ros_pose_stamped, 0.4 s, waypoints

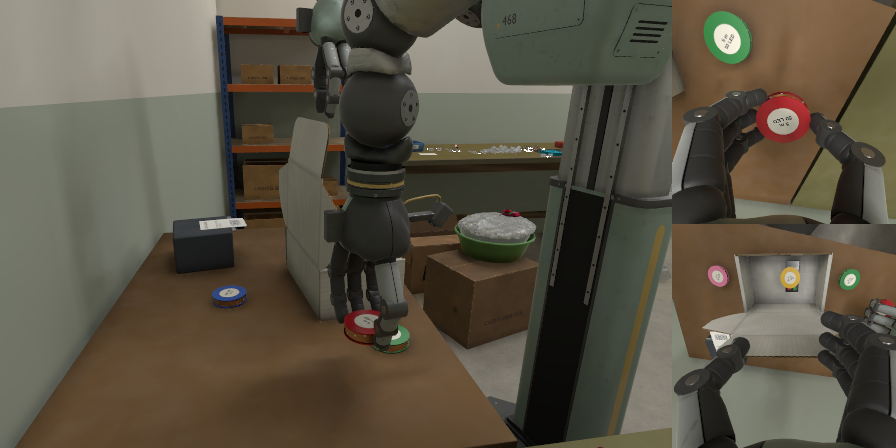R 473 -32 318, 2 -2 -100, -8 100 -2, 72, tips 0 -46 145, 23 45 146, 0 44 147, -23 44 146. L 516 230 91, 0 -1 -100, 0 100 -1, 51, tips 0 34 145, 23 -26 146, 0 -34 147, -23 -27 146. Base. Camera 693 623 340, -31 -90 -30, -95 33 1
right_pose: {position: {x: 0.4734, y: -0.0320, z: 0.3177}, orientation: {x: -0.041, y: 0.999, z: -0.011, w: 0.008}}
right_gripper: {position: 0.0724}
right_thumb: {thumb_x: 0.0000, thumb_y: -0.0457, thumb_z: 0.1449}
right_index: {index_x: 0.0230, index_y: 0.0446, index_z: 0.1462}
right_middle: {middle_x: 0.0000, middle_y: 0.0444, middle_z: 0.1465}
right_ring: {ring_x: -0.0230, ring_y: 0.0444, ring_z: 0.1463}
left_pose: {position: {x: 0.5156, y: 0.2304, z: 0.0909}, orientation: {x: 0.000, y: 1.000, z: -0.003, w: 0.002}}
left_gripper: {position: 0.0506}
left_thumb: {thumb_x: 0.0000, thumb_y: 0.0343, thumb_z: 0.1447}
left_index: {index_x: 0.0230, index_y: -0.0256, index_z: 0.1461}
left_middle: {middle_x: 0.0000, middle_y: -0.0341, middle_z: 0.1469}
left_ring: {ring_x: -0.0230, ring_y: -0.0274, ring_z: 0.1459}
base: {forward: 0.0000, left: 0.0000, turn_left: 0.000}

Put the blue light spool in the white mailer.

right_pose: {position: {x: 0.5647, y: -0.0357, z: 0.2985}, orientation: {x: 0.071, y: 0.997, z: 0.000, w: -0.010}}
right_gripper: {position: 0.0726}
right_thumb: {thumb_x: 0.0000, thumb_y: -0.0460, thumb_z: 0.1449}
right_index: {index_x: 0.0230, index_y: 0.0449, index_z: 0.1462}
right_middle: {middle_x: 0.0000, middle_y: 0.0447, middle_z: 0.1465}
right_ring: {ring_x: -0.0230, ring_y: 0.0447, ring_z: 0.1463}
left_pose: {position: {x: 0.4427, y: 0.1626, z: 0.1210}, orientation: {x: 0.000, y: 1.000, z: -0.004, w: -0.001}}
left_gripper: {position: 0.0360}
left_thumb: {thumb_x: 0.0000, thumb_y: 0.0236, thumb_z: 0.1428}
left_index: {index_x: 0.0230, index_y: -0.0241, index_z: 0.1459}
left_middle: {middle_x: 0.0000, middle_y: -0.0220, middle_z: 0.1452}
left_ring: {ring_x: -0.0230, ring_y: -0.0234, ring_z: 0.1449}
base: {forward: -0.0001, left: 0.0001, turn_left: 0.000}
